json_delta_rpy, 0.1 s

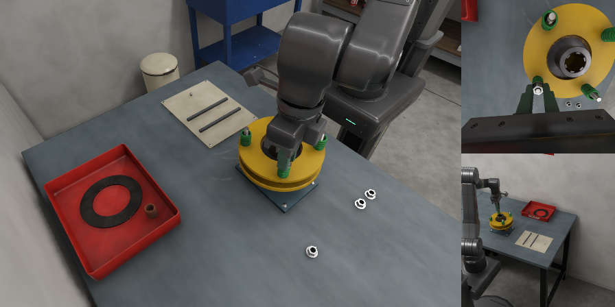R 549 111 166, -1 0 -100, -97 -24 1, 17. Base. Camera 843 299 581, -41 -49 -77, -76 65 -1

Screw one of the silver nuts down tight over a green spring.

{"arm": {"rotation": {"roll": 0.0, "pitch": 0.1, "yaw": -2.8}, "grip": 0.07}}
